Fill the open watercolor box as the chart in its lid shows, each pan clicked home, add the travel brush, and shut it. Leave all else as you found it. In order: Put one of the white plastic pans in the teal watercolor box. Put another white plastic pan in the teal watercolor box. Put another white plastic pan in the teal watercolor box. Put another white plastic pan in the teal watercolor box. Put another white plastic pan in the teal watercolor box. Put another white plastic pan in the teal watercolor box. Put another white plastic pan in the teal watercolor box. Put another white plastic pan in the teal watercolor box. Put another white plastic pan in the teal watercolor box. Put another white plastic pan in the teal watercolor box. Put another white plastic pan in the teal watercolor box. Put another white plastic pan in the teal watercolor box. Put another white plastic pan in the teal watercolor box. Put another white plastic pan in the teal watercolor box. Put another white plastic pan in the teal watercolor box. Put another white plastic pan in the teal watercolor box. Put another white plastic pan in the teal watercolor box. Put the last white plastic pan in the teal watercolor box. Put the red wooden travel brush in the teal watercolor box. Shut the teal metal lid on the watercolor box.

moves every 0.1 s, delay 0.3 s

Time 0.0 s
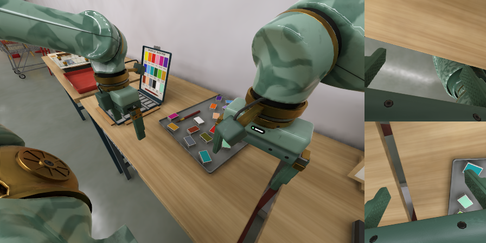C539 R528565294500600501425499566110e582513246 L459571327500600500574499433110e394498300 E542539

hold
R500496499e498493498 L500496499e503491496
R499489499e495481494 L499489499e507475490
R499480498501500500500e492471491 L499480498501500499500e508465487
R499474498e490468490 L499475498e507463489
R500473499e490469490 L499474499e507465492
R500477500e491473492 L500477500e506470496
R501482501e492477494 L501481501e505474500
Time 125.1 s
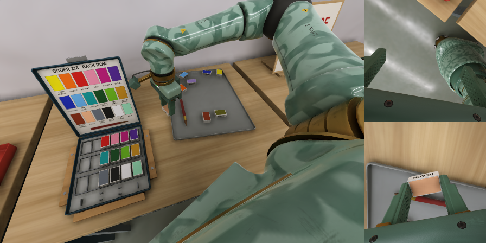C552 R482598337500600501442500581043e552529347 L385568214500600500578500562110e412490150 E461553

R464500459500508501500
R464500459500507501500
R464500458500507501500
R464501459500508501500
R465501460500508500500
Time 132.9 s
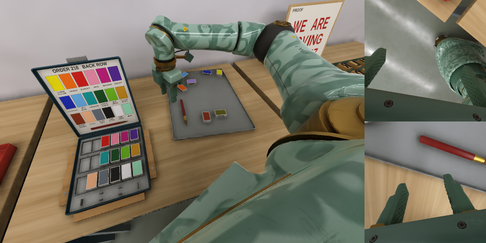C552 R485598357500600500562500422053e556545348 L385568214500600500578500562110e412490150 E461553

R506500520500519500500
R505499519500518500500
R505499519501518500500
R506500519501518500500
R506500520500519500500
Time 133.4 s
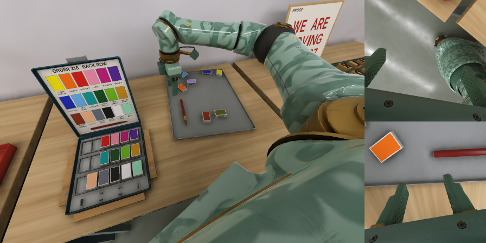C552 R488598368500600499530499404053e557545348 L385568214500600500578500562110e412490150 E461553

R505500520500519500500
R505499519501518500500
R506499519501518500500
R506500520501519500500
R506500521500519500500
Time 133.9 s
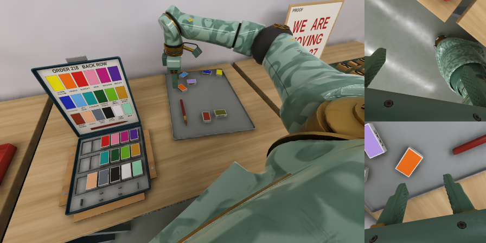C552 R491598379500600499494499400053e555546348 L385568214500600500578500562110e412490150 E461553

R506499523500518500500
R508499527501518500500
R509500531501517500500
R509502533501513500500
R508505531501509500500
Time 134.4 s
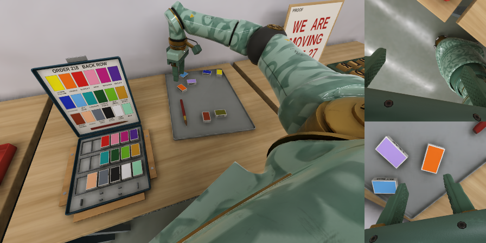C552 R494598391500600499459499409053e552546348 L385568214500600500578500562110e412490150 E461553

R506509521
R503511510501501499500
R501508503
R501502501
hold
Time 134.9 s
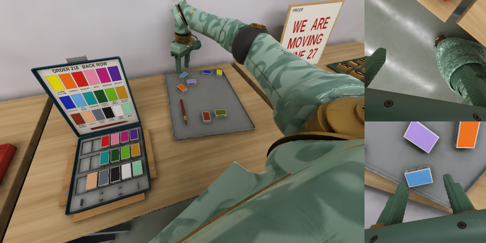C552 R499600406500600499440499420053e541546348 L385568214500600500578500562110e412490150 E461553

hold
R501506501
R503513502
R503514502
R502511501
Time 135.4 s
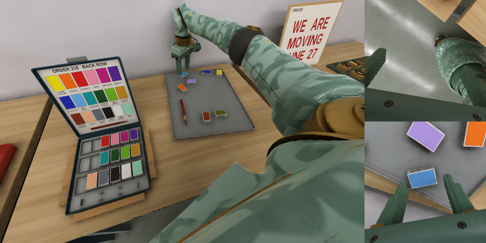C552 R499603408500600500440500420053e540547348 L385568214500600500578500562110e412490150 E461553

R500506499
hold
hold
R501499500500500501477
hold
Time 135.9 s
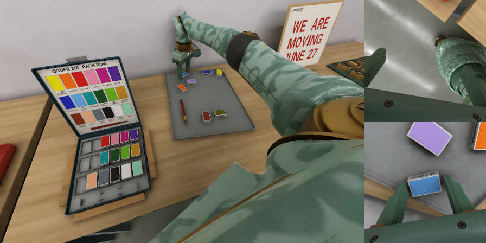C552 R500609408500600500440500420053e539550347 L385568214500600500578500562110e412490150 E461553

hold
hold
R500498500
R500490500
R499481497500499500500
R497475486500495500500
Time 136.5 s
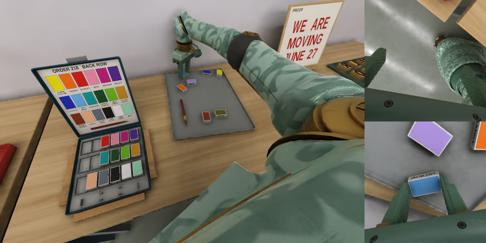C552 R500608408500600500440500420043e540550348 L385568214500600500578500562110e412490150 E461553

R494475473499490500500
R494484468499486500500
R494494469499483500500
R494499472499481500500
R495500475499481500500
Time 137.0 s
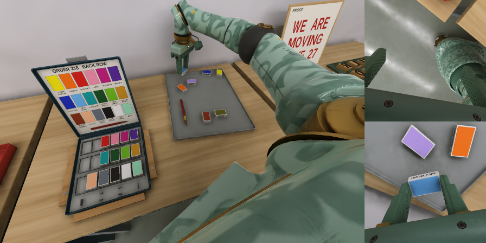C552 R498598401500600501449500414043e546546348 L385568214500600500578500562110e412490150 E461553

R496501478499481500500
R496500479500481500500
R495500479500481500500
R496500480499481500500
R496500479499481500500
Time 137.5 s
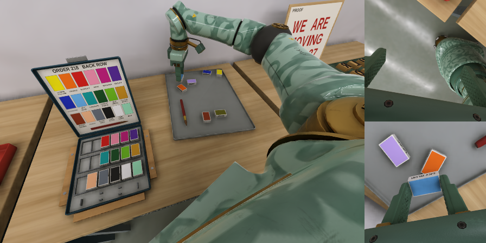C552 R495598387500600500482500402043e555546348 L385568214500600500578500562110e412490150 E461553

R495499479500481500500
R495499480500481500500
R496500480499481500500
R496500480499481500500
R496500480500482500500
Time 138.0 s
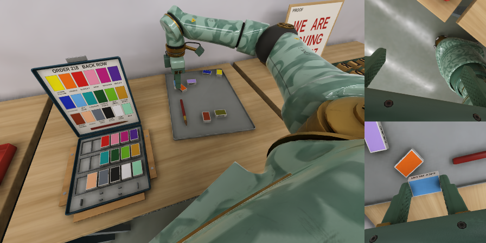C552 R492598375500600501519501402043e558545347 L385568214500600500578500562110e412490150 E461553

R495499479500481500500
R495499479499481500500
R496500480499482500500
R496500480500482500500
R496499480500481501500
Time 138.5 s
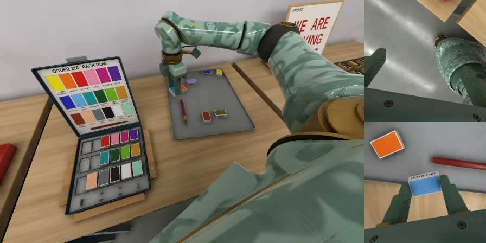C552 R489598364500600500553500415043e559545347 L385568214500600500578500562110e412490150 E461553

R495499480500481501500
R495500480499481500500
R496500480499481500500
R496500480500482500500
R496500479500482500500
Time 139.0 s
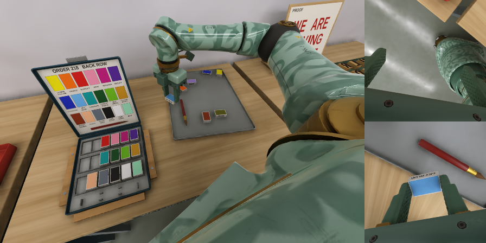C552 R487598353500600500580500440043e559544347 L385568214500600500578500562110e412490150 E461553

R496500480500481500500
R496499480500481500500
R495499480499481500500
R495500480499482500500
R495500480500482500500
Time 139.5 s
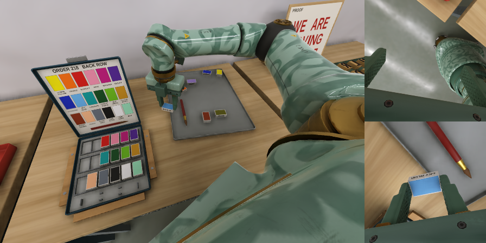C552 R484598342500600501596500472043e556544348 L385568214500600500578500562110e412490150 E461553

R494500480500481500500
R494499481499481500500
R493499481499482500500
R492500481500482501500
R491500481500481501500
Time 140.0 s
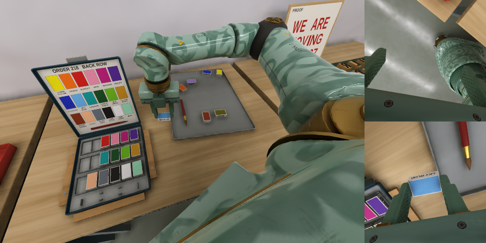C552 R481598331500600500600500509043e551543348 L385568214500600500578500562110e412490150 E461553

R490500482500481500500
R489500482500481500500
R488500483500481500500
R488499484499482500500
R487499485499482500500
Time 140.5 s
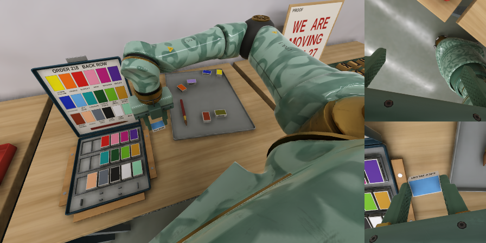C552 R476598320500600500590500544043e543542348 L385568214500600500578500562110e412490150 E461553

R486500485500481501500
R485500486500481501500
R484500487500481500500
R483500488500481500500
R483500489500482501500
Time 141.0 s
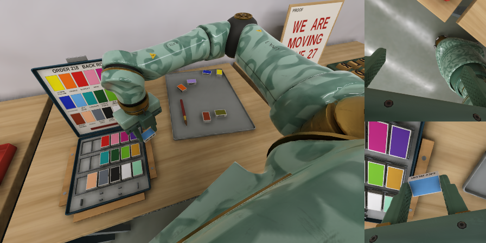C552 R468599312500600500568500573043e532540347 L385568214500600500578500562110e412490150 E461553

R483499489500482501500
R482499490500481500500
R481500492499481500500
R481500492499481500500
R482500493500482501500
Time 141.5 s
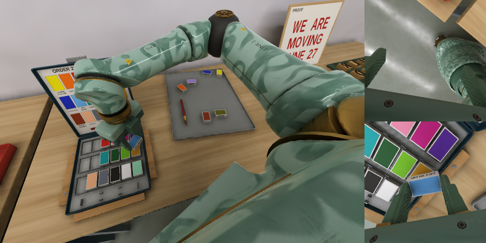C552 R459599306500600500538500593043e520538344 L385568214500600500578500562110e412490150 E461553

R481500493500482501500
R479499492500481501500
R477499492500481500500
R472500491500482500500
R468501488500483501500
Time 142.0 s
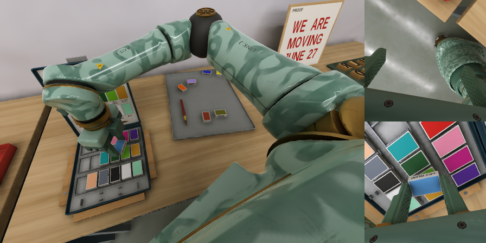C552 R448599301500600500502500600043e510536339 L385568214500600500578500562110e412490150 E461553

R467505488500487501500
R472509490500493501500
R482511494500497501500
R492511498
R498508499
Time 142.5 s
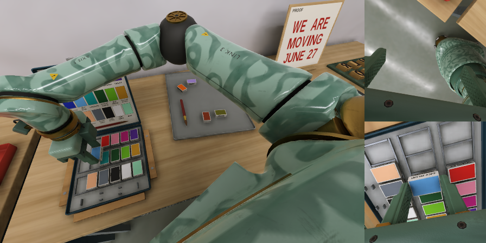C552 R431601296501600500472500596043e496535330 L385568214500600500578500562110e412490150 E461553

hold
hold
hold
R501502500
R501505500
R501506500
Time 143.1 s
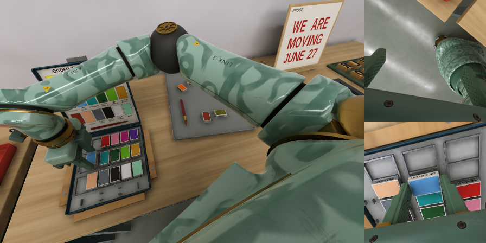C552 R428605295500600500471500596043e492539326 L385568214500600500578500562110e412490150 E461553

R500506500
R500506500
R501506500
R501508500
R502512500
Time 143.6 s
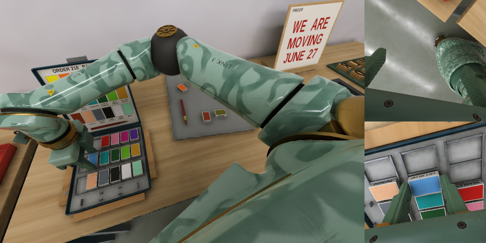C552 R428607295500600500471500596043e491540326 L385568214500600500578500562110e412490150 E461553

R502513500
hold
hold
R501506500
R501501500500500499510
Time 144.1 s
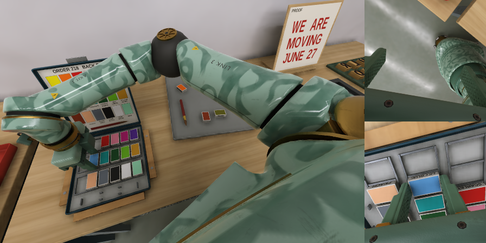C552 R427609295499600500471500596043e491541327 L385568214500600500578500562110e411490150 E461553

R500500500
hold
R501499499
R501498499
R501491500
R502482502
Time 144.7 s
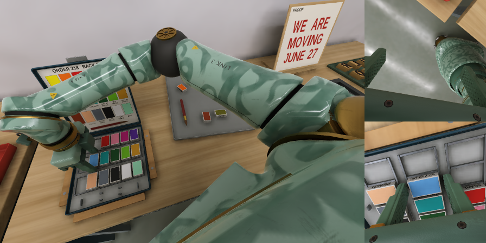C552 R428609295500600500471500596053e491541326 L385568214500600500578500562110e412490150 E461553

R511475507
R522474514500499500500
R532484522500497499500
R540494527500495499500
R544499529500495500500
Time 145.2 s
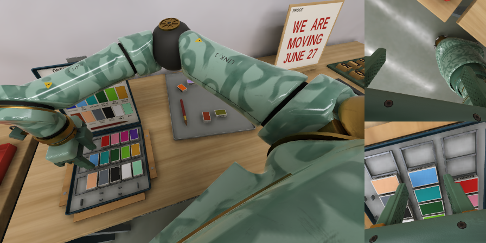C552 R430602296500600500471500596053e494536328 L385568214500600500578500562110e412490150 E461553

R544500530500495500500
R544500530500494499500
R544500530500494499500
R543500532500494499500
R541500534500494499500
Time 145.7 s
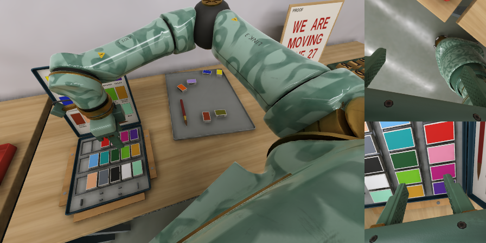C552 R451597310499600500464499593053e515532341 L385568214500600500578499562110e412490150 E461553

R538501537500494499500
R535501539500494499500
R532500542500495499500
R528500543500495500500
R524500546500494500500
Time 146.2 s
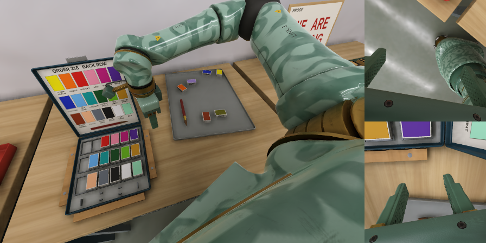C552 R473598328499600500453499588053e541530347 L385568214500600500578500562110e412490150 E461553

R521500547500494499500
R518500548500495499500
R516500549501495500500
R514500548501495500500
R513501544501496500500
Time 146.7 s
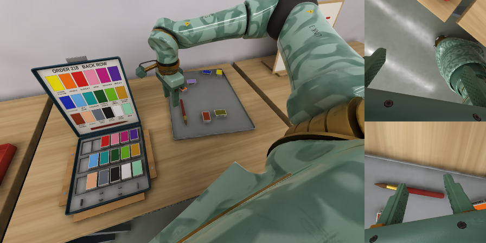C552 R488598353500600500444500583053e558530347 L385568214500600500578500562110e412490150 E461553

R511503537
R508506529501499500500
R505509518
R503510509
R501506503
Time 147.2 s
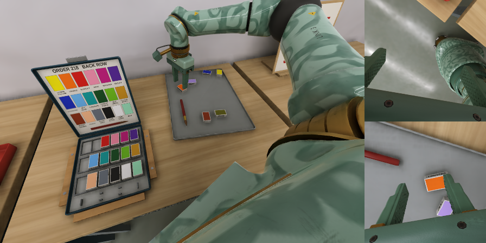C552 R496599377500600500438500578053e560531347 L385568214500600500578500562110e412490150 E461553

R500502501500500500500
hold
hold
hold
hold
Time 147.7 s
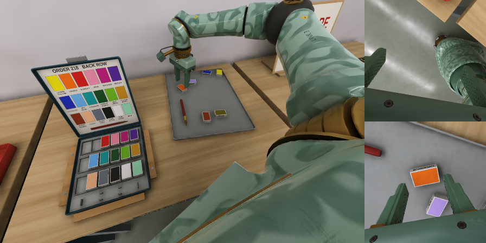C552 R497602383500600500437500578053e558533347 L385568214500600500578500562110e412490150 E461553

R500499499
R499499499
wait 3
R500508499
R500515499500501500500
R500514500
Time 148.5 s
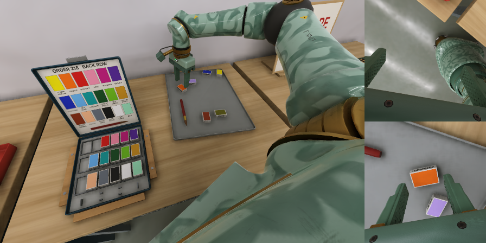C552 R497602383500600500437500578053e558533347 L385568214500600500578500562110e412490150 E461553

R500510499
R500505499
hold
hold
R500500500500500500477
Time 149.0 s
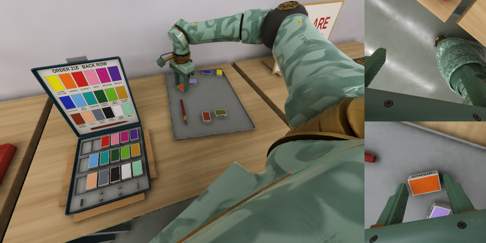C552 R497608383500600500438500578053e557536347 L385568214500600500578500562110e412490150 E461553

hold
hold
hold
R501498499
R501490499
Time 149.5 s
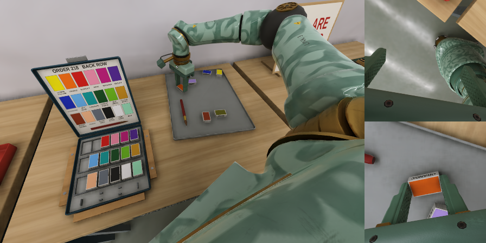C552 R497609383500600500438500578043e557536347 L385568214500600500578500562110e412490150 E461553

R499482498
R496476488
R492475476500501500500
R488483464500503500500
R485493455500505500500
R484499452499505500500
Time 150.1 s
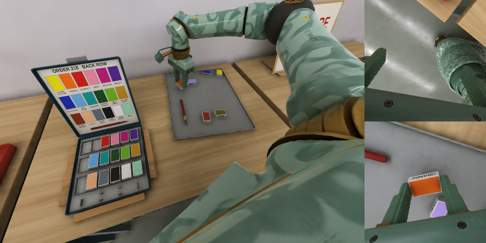C552 R495601379500600500438499578043e558533347 L385568214500600500578500562110e412490150 E461553

R483500452499505500500
R483501451499506500500
R483501451499506500500
R480501451500505500500
R478501453500505500500e472499502
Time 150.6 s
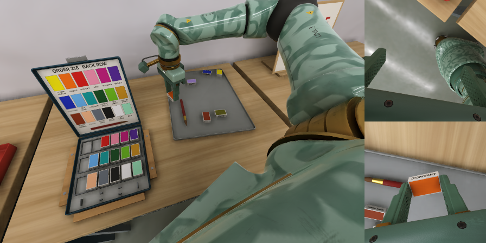C552 R487598354500600501445499584043e558531347 L385568214500600500578500562110e412490150 E461553

R473500456499506500500e464497500
R469500459499506500500e458500498
R464501464500505500500
R459501469500505501500
R455501475500506501500
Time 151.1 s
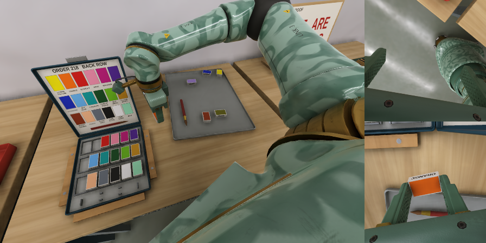C552 R474598329500600500455500589043e544530348 L385568214500600500578500562110e412490150 E461553

R453500481500506501500
R452500486500505501500
R451500489500505501500
R452500491500504501500
R456502492500503501500
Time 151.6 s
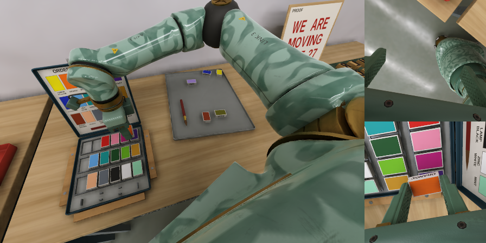C552 R450599315501600500465500594043e518532343 L385568214500600500578500562110e412490150 E461553

R463505493501502501500
R471509495501501501500
R483511498
R493511500
R498507501
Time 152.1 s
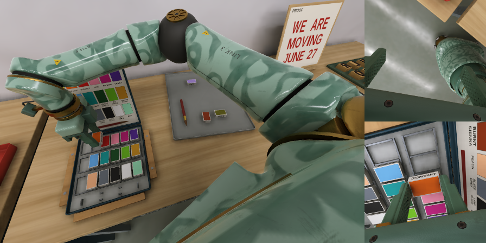C552 R427601310501600500471500596043e496535330 L385568214500600500578500562110e412490150 E461553

hold
hold
hold
hold
hold
R501499501
